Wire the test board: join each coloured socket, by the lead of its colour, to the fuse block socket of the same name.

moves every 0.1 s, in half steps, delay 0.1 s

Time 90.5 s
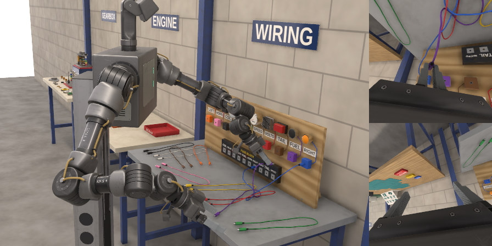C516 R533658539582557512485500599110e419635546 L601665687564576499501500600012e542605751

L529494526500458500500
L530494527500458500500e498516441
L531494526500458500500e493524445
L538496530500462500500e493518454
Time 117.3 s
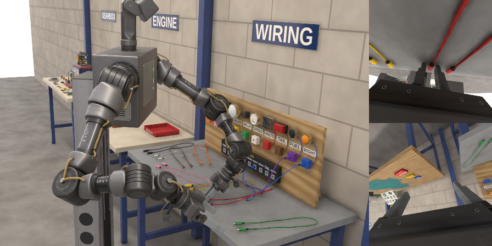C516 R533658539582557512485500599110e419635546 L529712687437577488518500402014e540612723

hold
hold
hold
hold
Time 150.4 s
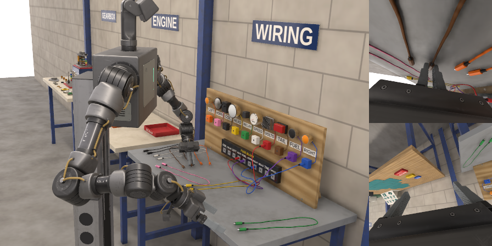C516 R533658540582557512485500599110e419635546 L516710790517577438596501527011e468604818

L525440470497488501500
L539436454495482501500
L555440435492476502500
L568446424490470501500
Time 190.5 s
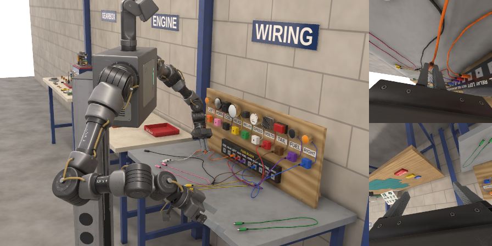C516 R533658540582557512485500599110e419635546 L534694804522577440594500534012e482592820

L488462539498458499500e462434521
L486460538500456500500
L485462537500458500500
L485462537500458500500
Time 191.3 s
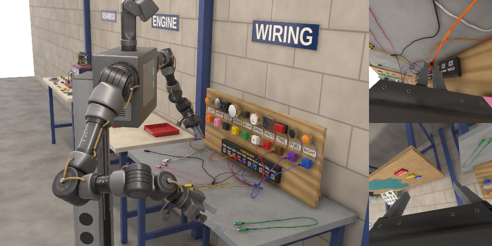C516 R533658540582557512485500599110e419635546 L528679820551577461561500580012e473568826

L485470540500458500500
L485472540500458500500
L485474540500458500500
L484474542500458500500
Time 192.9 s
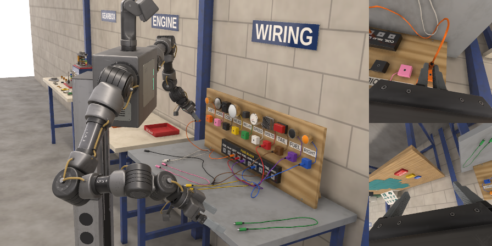C516 R533658540582557512485500599110e419635546 L525664856558577528456500590012e475549825

L535504519
L527504509
L514502504
hold
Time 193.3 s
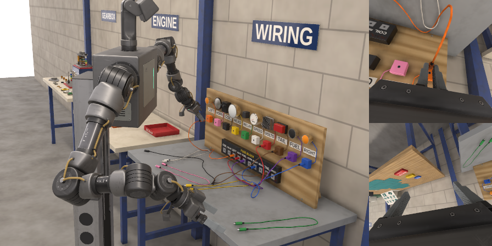C516 R533658540582557512485500599110e419635546 L531665860556577531452500587012e475552825

hold
hold
L504498505502500497500
L508496510503500495500
L514492515505500491500
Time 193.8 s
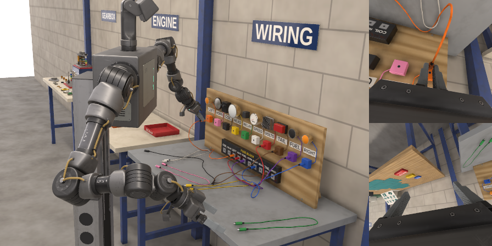C516 R533658540582557512485500599110e419635546 L532665860557576531452500588012e475552826

L518492517505500491500
L520494517
L521496512
L522496513501500498500
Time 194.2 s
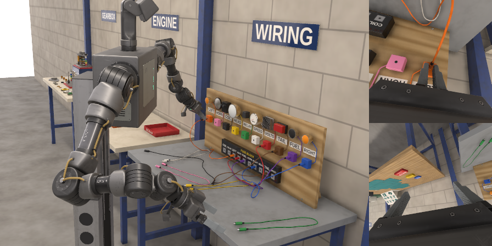C516 R533658540582557512485500599110e419635546 L535664863560573533452500588012e475554826

L527496514
L528496515
L529496517
L527496514
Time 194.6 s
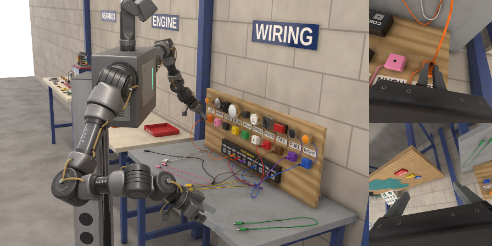C516 R532658539582556512485500599110e419635546 L536663864560573532452500588012e474556826

R503500502
hold
hold
hold
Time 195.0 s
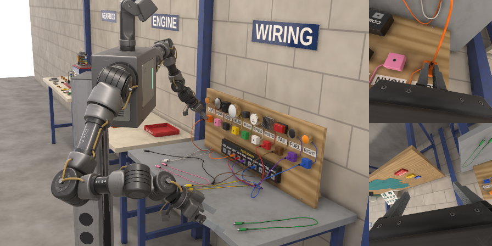C516 R532658539582556512485500599110e419635546 L537663865559574532452500588012e474556826

L511498504
L498500499
R505500503 L497500498
hold
hold
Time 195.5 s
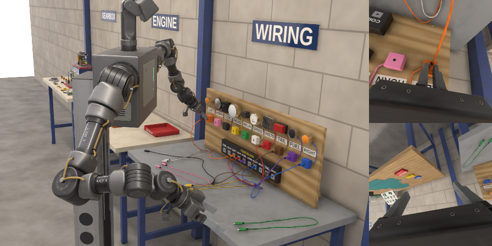C516 R533658540582557512485500599110e419635546 L537663865561572533452500588012e475555826

hold
R502500501 L498500499
L497500498500500500518
hold
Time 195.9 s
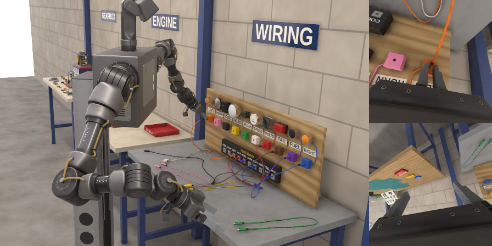C516 R533658540582557512485500599110e419635546 L537663865561572533452500588012e475555826

L497500498
R497500498 L499500497
hold
hold
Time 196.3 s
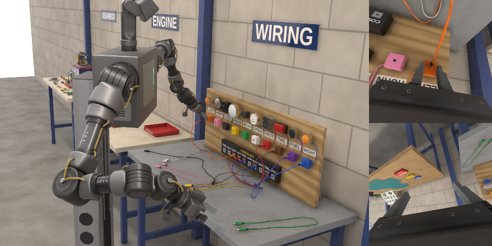C516 R533658540582557512485500599110e419635546 L536663864561572534451500587030e475555826

hold
hold
L497496498
L493490496
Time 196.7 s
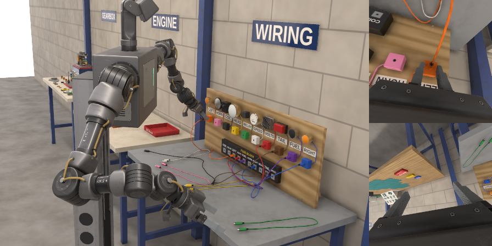C516 R533658540582557512485500599110e419635546 L537663864561572534451500587030e474555826

L485482491
L471470483
L457464467500504500500
L445462451500506500500
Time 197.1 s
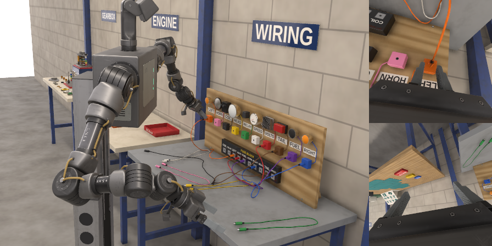C516 R533658540582557512485500599110e419635546 L534660863561572534451500587030e475551825

L443470431498512499500
L449482414498516499500
L462496400500522500500
L477510391500526500500
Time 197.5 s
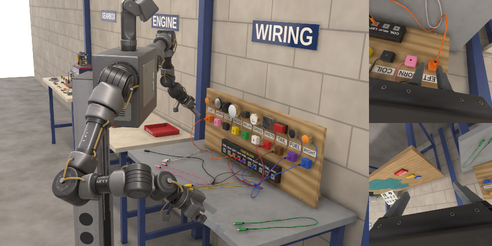C516 R533658539582557512485500599110e419635546 L523654850563572529458500591030e475542824

L495518388500532500500
L512524386499534497500
L525528389499536497500
L532534388498536499500
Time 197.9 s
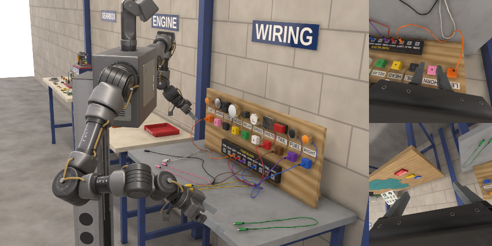C516 R533658540582557512485500599110e419635546 L521657829568572517476500597030e474545824

L533538390500538500500
L531542390500536500500
L524544393500534500500
L516546391500534500500
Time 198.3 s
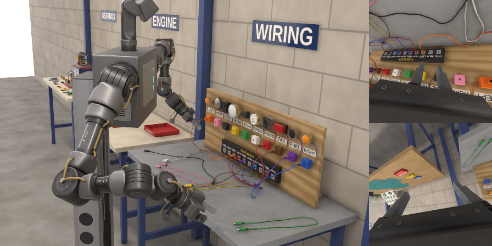C516 R533658540582557512485500599110e419635546 L527664807570571500500500600030e473555826

L509548391498532499500
R500500500 L507550390498532499500
L505550398500530500500
L504546412500526500500
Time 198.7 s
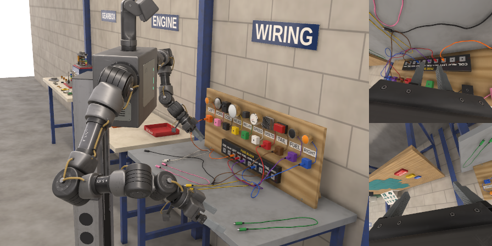C516 R533658540582557512485500599110e419635546 L530674786569571484522500597030e472570827

L502536434500520500500
L502524454498514499500
L499514474500508500500
L500506488
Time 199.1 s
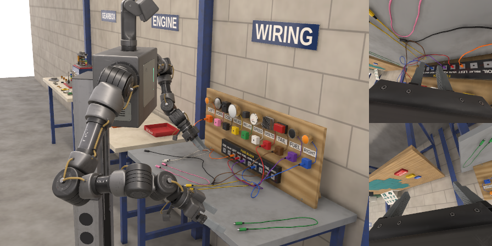C516 R533658540582557512485500599110e419635546 L530681771566571474536500593030e471582825

hold
hold
hold
B501500503
B503500512
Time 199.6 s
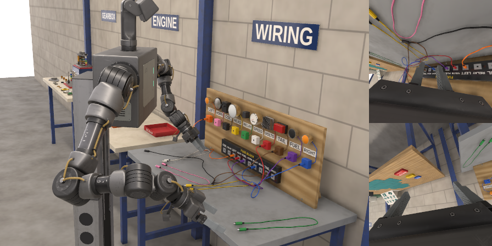C516 R533658540582557512485500599110e419635546 L530682770565571474538500593030e471583825

B505500526
R503500502 L499500502 B508500540
B511501552
B514501561
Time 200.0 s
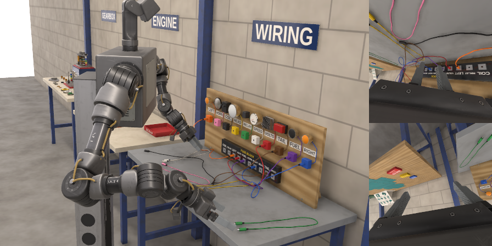C516 R543658546581556518479500598110e429635545 L525682776567571478531500595030e463583827

R503500502 L499502502 B516501569
B517501574
R502500501 B517501577
L499500502 B517501577
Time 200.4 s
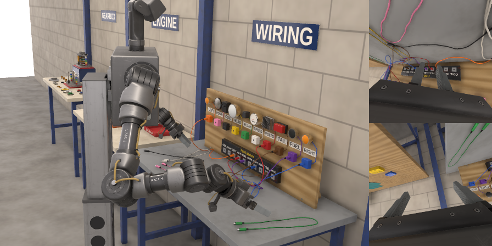C516 R572658570576557533460500592110e461635546 L509682792570571492512500599030e438583829

B516501574
B515501569
B514501562
B512501553
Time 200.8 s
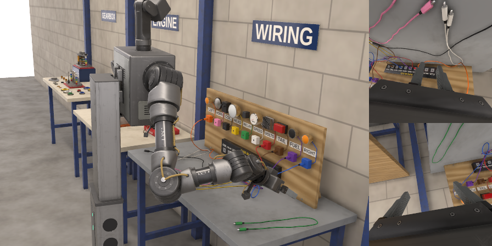C516 R597658602567557548441500581110e493635555 L488682805570571507491500600030e410583826

L501500498 B509501542
B506500528
R498498496 L501498498 B503500514
R497500493 L503498499
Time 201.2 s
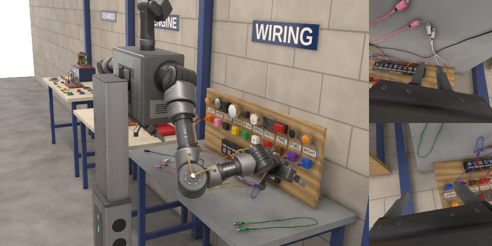C516 R609658624560557557431500573110e512635564 L474682811569571516478500597030e394583822

hold
R499500497
hold
hold
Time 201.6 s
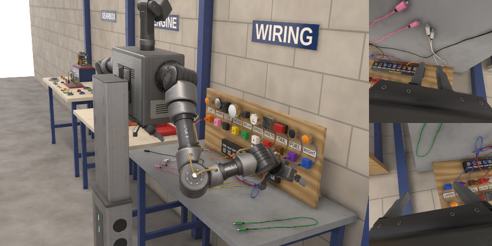C516 R609658624560557557431500572110e513635564 L474682811569571516477500597030e394583822

L500500507500496500500
L500500512500490500500
L500500523499482497500
L498500534499474497500
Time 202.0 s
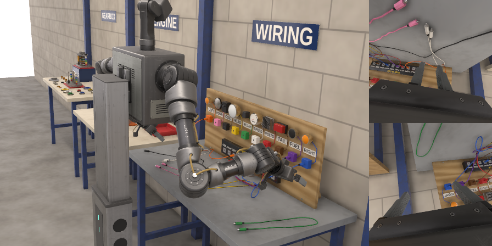C516 R609658625560557557431500572110e513635564 L474682812568571518474500597030e394583822

L497502547499466497500
L496502554499460497500
L495504555499458497500
L493504551501458498500
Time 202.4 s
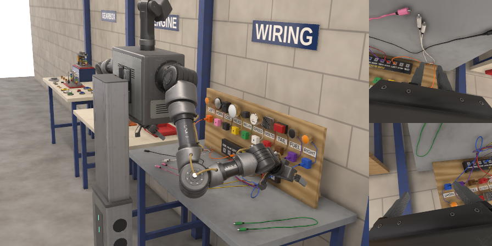C516 R609658624560557557431500572110e513635564 L473682821564570532455501589030e394586821

L491504550501458498500
L489504549501458498500
L487504548501458498500
L484506546501458498500
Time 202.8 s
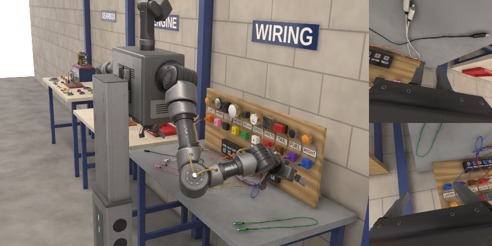C516 R609658624560557557431500572110e513635564 L472683831554569549431502573030e395590820

L483506544501458498500
L481508540500458500500
L479508539500458500500
L478508536500458500500
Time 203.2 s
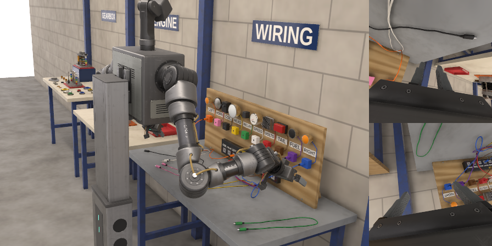C516 R609658625560557557431500572110e513635564 L468684839538568562414503550030e396594819

L479510532500458500500
L477510531500458500500
L477512526498458499500
L476512525497458501500
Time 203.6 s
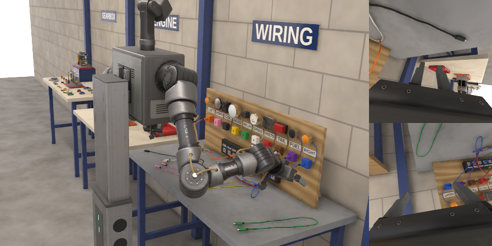C516 R609658625560557557431500572110e513635564 L464686846519568570403503524030e398599818

L477512519497458501500
L477510519499458502500
L475512515500458500500
L473514514497458501500
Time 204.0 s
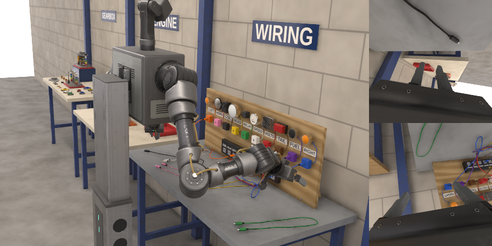C516 R609658625560557557431500572110e513635564 L460689851499569572400503495030e397606814

L475514511497458501500
L476514509497458501500
L478512506498458499500
L480512502498458499500
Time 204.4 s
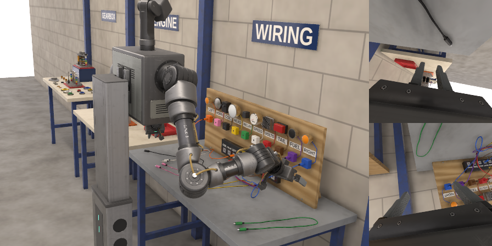C516 R609658624560557557431500572110e513635564 L455692853478570568406502467030e397623801

L482514499498458499500
L485512498497458498500
L484512495497458498500
L486512492496458500500
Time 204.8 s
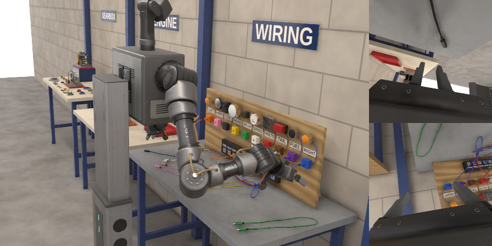C516 R609658625560557557431500572110e513635564 L451694853461572557419502441030e403633794

L487514490496458500500
L490514489497458498500
L491516488498460496500
L494518487498460496500
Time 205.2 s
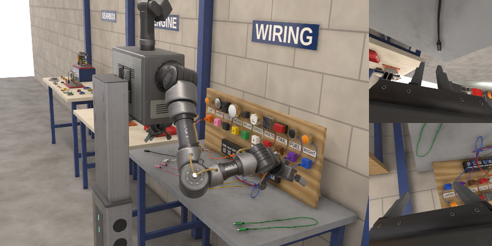C516 R609658624560557557431500572110e513635564 L448697851447574542439501421030e411640790

L497520486497462498500
L498518487497468498500
L499516490497478498500
L499510495499486497500
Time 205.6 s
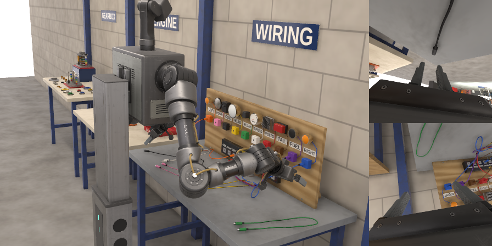C516 R609658624560557557431500572110e513635564 L447701848440576525461500408030e419643789

hold
hold
hold
hold
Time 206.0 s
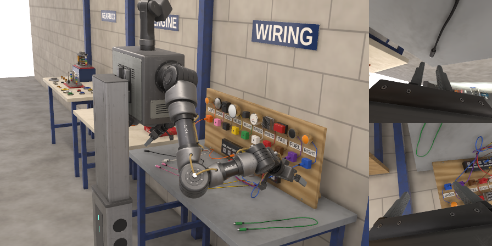C516 R609658624560557557431500572110e513635564 L447702848440577521467500406030e421643789

L500506500
L500514500
L500526500
L500534500
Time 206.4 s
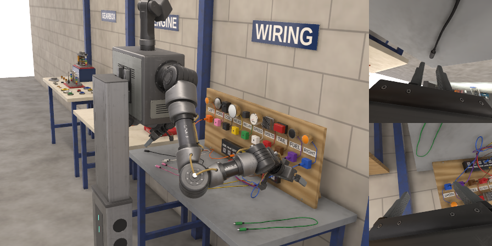C516 R609658624560557557431500572110e513635564 L447704848439577521467500406030e421643789

L500538500499502502500
L500534500
L500524500
L500514500
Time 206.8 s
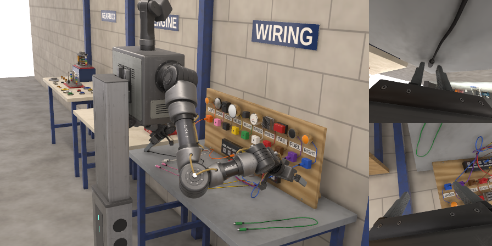C516 R609658625560557557431500572110e513635564 L447711848439576521466499406030e424644789

hold
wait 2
L499500502500500500470
hold
hold
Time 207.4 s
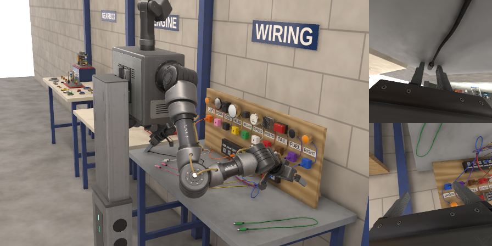C516 R609658624560557557431500572110e513635564 L447712848439576522466499406030e425644789

hold
hold
hold
hold
hold
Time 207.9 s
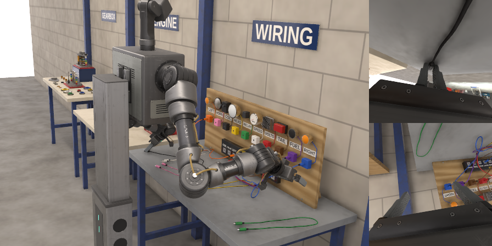C516 R609658624560557557431500572110e513635564 L447712848439576522466499406012e425644789

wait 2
L500490500
L501480498
L505466499500504500500
L512456496500508500500
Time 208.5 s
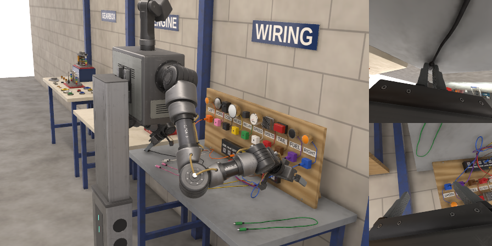C516 R609658625560557557431500572110e513635564 L447710848439576522466499406012e424644789

L523452493500516500500
L535458488500522500500
L549468485500532500500
L558478481500538500500e498500499
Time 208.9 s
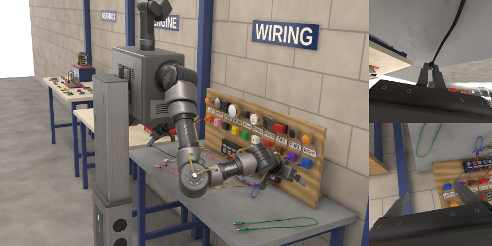C516 R609658624560557557431500572110e513635564 L451702847442577528457500410012e420643789

L562486479500540500500
L563490480500542500500
L563492480500542500500
L563494480500542500500
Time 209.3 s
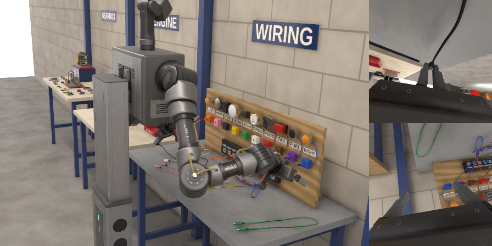C516 R609658624560557557431500572110e513635564 L463698843451576542434500425012e420643789

L566496479498542499500
L565494481498542499500
L563494480500542500500
L563492480500542500500
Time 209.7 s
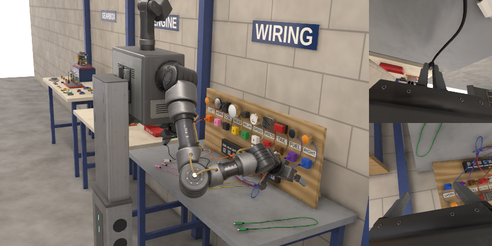C516 R609658625560557557431500572110e513635564 L476697839465576554416500446012e421641792

L563490480500542500500
L563488480498542499500
L564488478498542499500
L563486480498542499500
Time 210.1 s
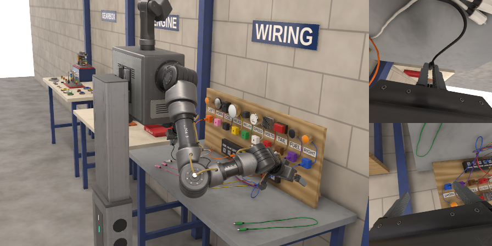C516 R609658625560557557431500572110e513635564 L488695834482576562404499473012e423638796

L564484478500542500500
L564482478500542500500
L563482480500542500500
L565486481498542499500
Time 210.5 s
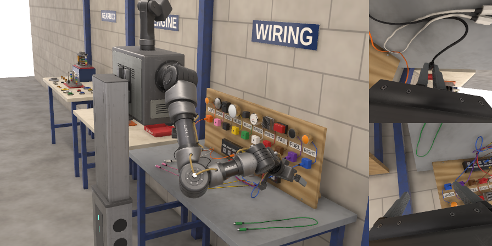C516 R609658624560557557431500572110e512635564 L501692830500576565400499501012e426635801

L563494480498542499500
L563502480498542499500
L564510478500542500500
L563516480500542500500e544456543
